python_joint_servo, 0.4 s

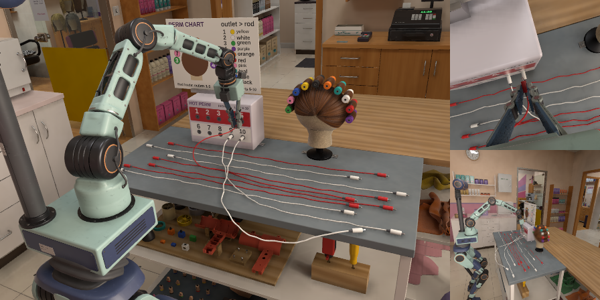R joints -9 43 -27 77 27 51 -24, 680 -75 141, 25 0 -97, 0 -100 0, 12. Torso joints 317. Base. Camera -585 -711 702, 79 43 -43, 45 -89 -8
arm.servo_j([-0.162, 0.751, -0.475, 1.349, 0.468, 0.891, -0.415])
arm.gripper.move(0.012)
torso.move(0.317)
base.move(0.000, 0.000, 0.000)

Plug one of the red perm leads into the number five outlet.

arm.servo_j([-0.143, 0.803, -0.468, 1.253, 0.471, 0.926, -0.395])
arm.gripper.move(0.000)
